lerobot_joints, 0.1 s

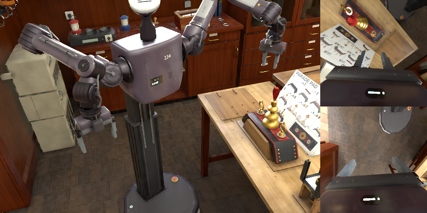R joints 28 136 -15 134 -73 41 122, 284 -394 408, 0 0 -100, 0 100 0, 110. L joints 14 138 -30 108 -64 41 -158, 312 536 398, 0 -1 -100, -97 -23 0, 46. Torso joints 836. Base. Camera 1049 -622 1061, -69 45 -57, 59 81 -7
{"right_j1.pos": 28.1, "right_j2.pos": 135.8, "right_j3.pos": -15.2, "right_j4.pos": 133.6, "right_j5.pos": -72.6, "right_j6.pos": 41.4, "right_j7.pos": 122.3, "right_grip.pos": 100, "left_j1.pos": 14.1, "left_j2.pos": 138.4, "left_j3.pos": -29.6, "left_j4.pos": 108.0, "left_j5.pos": -64.2, "left_j6.pos": 41.3, "left_j7.pos": -158.3, "left_grip.pos": 42, "t1.pos": 835.6, "forward.pos": 0.0, "left.pos": 0.0, "turn_left.pos": 0.0}

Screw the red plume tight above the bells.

{"done": true}
